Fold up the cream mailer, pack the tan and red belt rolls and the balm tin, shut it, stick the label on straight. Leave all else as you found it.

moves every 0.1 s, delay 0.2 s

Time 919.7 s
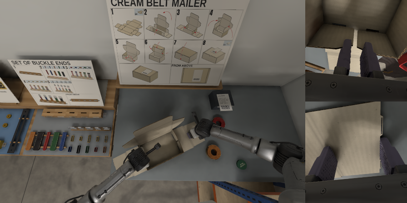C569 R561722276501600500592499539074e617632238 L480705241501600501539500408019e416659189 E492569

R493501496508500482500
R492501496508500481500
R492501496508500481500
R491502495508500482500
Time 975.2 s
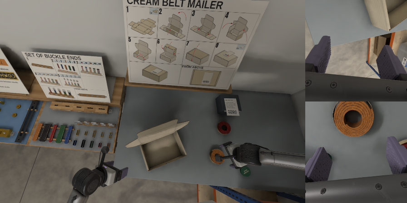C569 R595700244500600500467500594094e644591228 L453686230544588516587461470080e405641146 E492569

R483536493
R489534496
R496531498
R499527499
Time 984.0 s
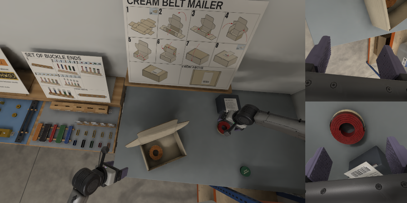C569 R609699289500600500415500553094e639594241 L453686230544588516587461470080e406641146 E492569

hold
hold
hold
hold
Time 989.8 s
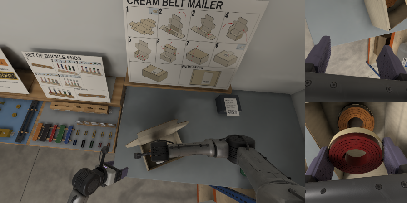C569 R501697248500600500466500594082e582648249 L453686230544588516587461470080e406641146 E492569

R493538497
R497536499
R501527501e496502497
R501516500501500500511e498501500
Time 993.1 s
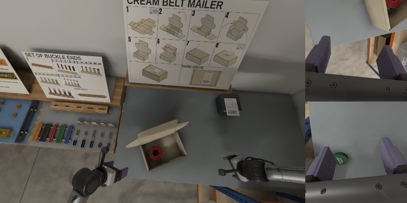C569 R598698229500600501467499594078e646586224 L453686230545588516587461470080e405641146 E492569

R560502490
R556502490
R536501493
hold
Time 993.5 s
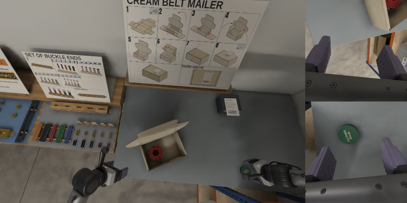C569 R624699224500600501467499594078e648575221 L453686230545588516587461470080e405641146 E492569

hold
hold
hold
hold
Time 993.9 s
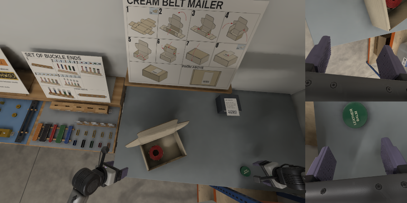C569 R633700222500600501467499594078e648573221 L453686230544588516587461470080e406641146 E492569

R492515499499500500500
R485530497
R482538497
R485536497
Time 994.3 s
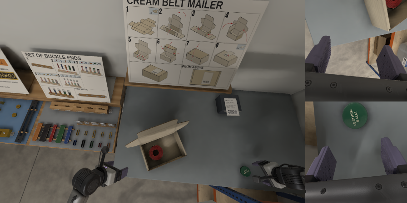C569 R631704222500600500467500594078e648580221 L453686230545588516587461470080e405641146 E492569

R491532499
R497528499e492527504
R500520499
R500511501
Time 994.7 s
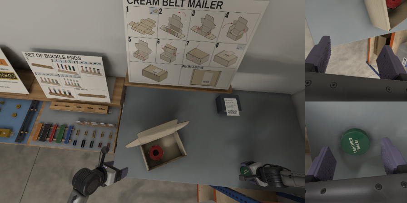C569 R626717221500600500467500594078e645591221 L453686230544588516587461470080e406641146 E492569

R500505499
hold
R500500500
R500499501500500500465
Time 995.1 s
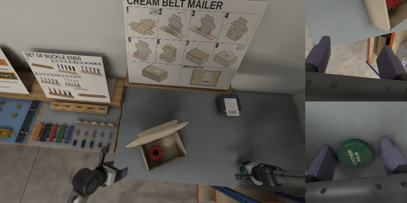C569 R626723221500600500467500594078e644597223 L453686230544588516587461470080e406641146 E492569

hold
R501500500
hold
hold
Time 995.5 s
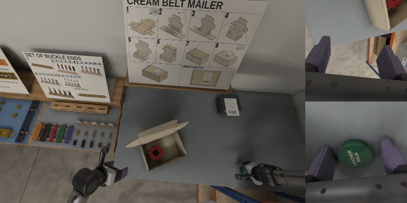C569 R626723221500600500467500594078e644597223 L453686230544588516587461470080e406641146 E492569

hold
hold
hold
hold
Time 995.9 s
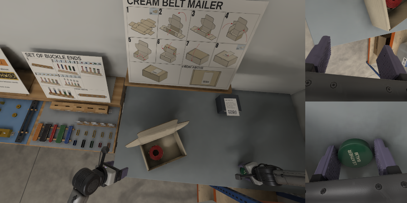C569 R626723221500600500467500594054e644597223 L453686230544588516587461470080e406641146 E492569

hold
R499482500
R496463501
R489452503
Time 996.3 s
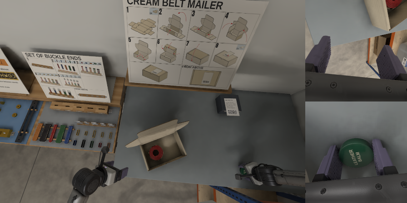C569 R626721221500600500467500594053e644595222 L453686230544588516587461470080e406641146 E492569

R478453506
R466458509
R458466512
R452478515
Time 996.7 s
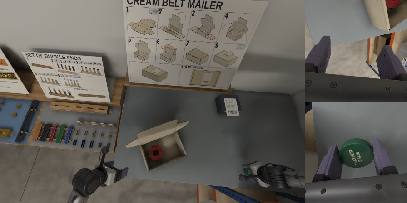C569 R620703223501600500467500594053e647582222 L453686230545588516587461470080e406641146 E492569

R447490516
R444498517
R444501517
R445501517
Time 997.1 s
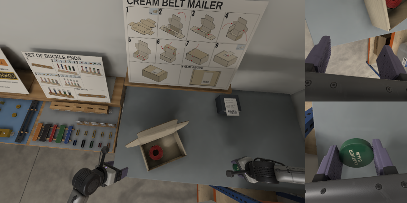C569 R599695229500600500467500594053e647581223 L453686230544588516587461470080e406641146 E492569

R445501517
R445501517
R445502517e475545521
R445502517
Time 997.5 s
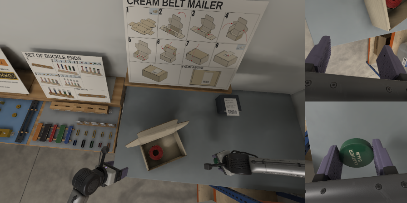C569 R574696237500600500467501594053e640603230 L453686230544588516587461470080e406641146 E492569

R445501518
R445501517
R445501517
R446502517
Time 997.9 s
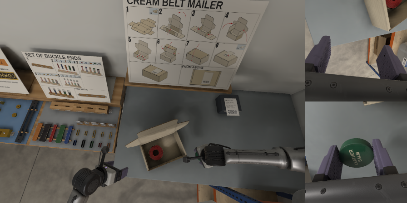C569 R550696245500600500467500594053e626621239 L453686230544588516587461470080e406641146 E492569

R446501517
R445501517
R449501516
R468501510
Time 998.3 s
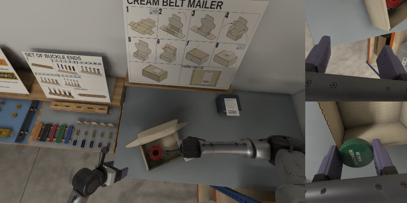C569 R531697251500600500467501594053e613632246 L453686230544588516587461470080e406641146 E492569

R489500503
hold
hold
hold
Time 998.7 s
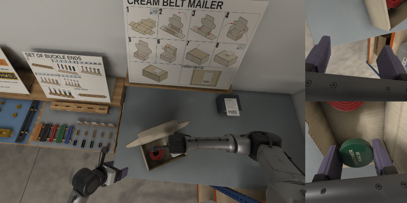C569 R519697255500600500467500594053e600639251 L453686230545588516587461470080e405641146 E492569

hold
R496514499e495503501
R493528498
R493536498
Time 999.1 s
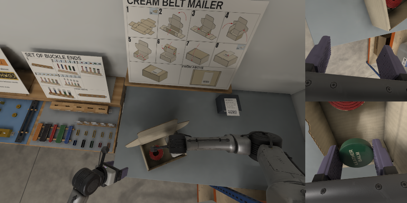C569 R519698255500600500467500594053e600639251 L453686230544588516587461470080e406641146 E492569

R497537498
R500536499
R501533500
R500524500
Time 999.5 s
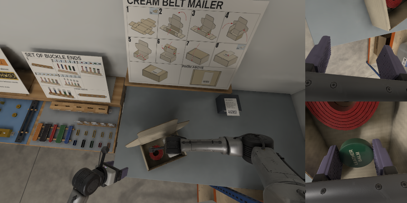C569 R517713254500600500467501594053e595643249 L453686230544588516587461470080e406641146 E492569

R500515500500499500513
R500507500
hold
hold
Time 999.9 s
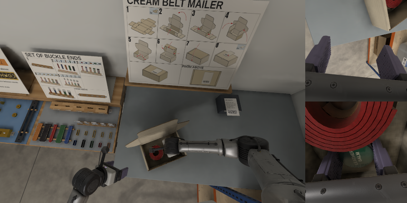C569 R517722254500600499466501594053e593645247 L453686230544588516587461470080e406641146 E492569

R500500500
hold
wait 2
R500476500
R501452501
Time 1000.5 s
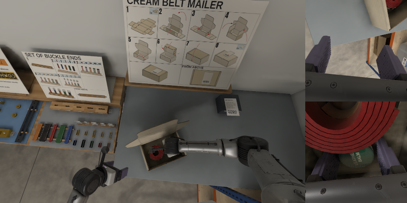C569 R517722254500600500466501594066e592645247 L453686230544588516587461470080e406641146 E492569

R502440502500501501500
R506443502500501502514
R521456506498500507500
R538471512495500512500 L500499501502501500476
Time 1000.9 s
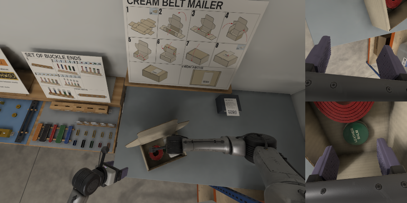C569 R518703255499600500467500594066e597641249 L453686230545588516587461470080e405641146 E492569

R550482517493500515500 L502494508510507496500
R552487517493500516500 L501487516518514493500
R551489517494500517500 L498484520523518492500
R552490517494500517500 L499483519524519492500
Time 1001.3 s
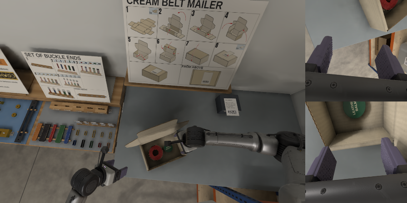C569 R534692260482598493467501594080e616627248 L453684232549585520583461460070e403640146 E492569

R554490518494500517500 L500483518524518491500e469488514
R548490520493500518500 L500482519524518491500e470489517
R524494528492500521500 L500483519524518491500e470490521
R497499537492500523500 L501482520524518491500e474493525
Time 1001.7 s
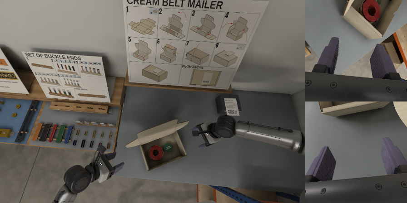C569 R558687268456588483466501594080e637602240 L453676241568566532561474425056e387635154 E492569

R481502542491500525500 L506482524523518492500e485502528
R480501541491500526500 L516483528522517492500
R482500542491500525500 L532489532514511495500
R480500541492500523500 L540495532506504498500
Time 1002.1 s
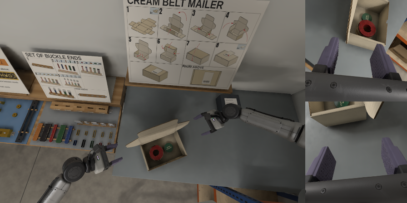C569 R555687284428565474466500594080e631610245 L457669251583546531537496407056e381636165 E492569

R471500539494500516500 L529498521
R466500533497501509500 L511499507
R475501518e480509517
R490501506e493501508 L499500499500500500500
